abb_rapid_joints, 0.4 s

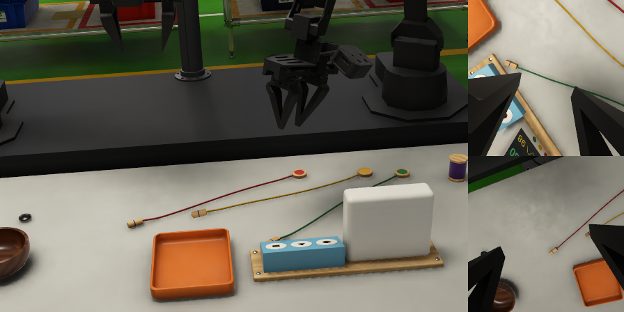R joints 59 24 54 2 105 64, 286 -71 273, -6 -2 -100, 7 100 -3, 66. L joints 38 15 88 6 65 78, 415 164 170, 10 -21 -97, -65 72 -23, 40. Camera 1453 32 631, -90 3 -44, 6 100 -5
T_ROB_R: MoveAbsJ [59.5,23.7,53.7,2.4,105.4,64.1], vmax, fine, tool0;
T_ROB_R: g_MoveTo 66.0;
T_ROB_L: MoveAbsJ [38.3,14.5,88.5,6.4,64.9,77.8], vmax, fine, tool0;
T_ROB_L: g_MoveTo 40.0;

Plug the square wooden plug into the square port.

T_ROB_L: MoveAbsJ [35.7,18.0,93.7,15.6,47.7,102.9], vmax, fine, tool0;
T_ROB_L: g_MoveTo 40.1;
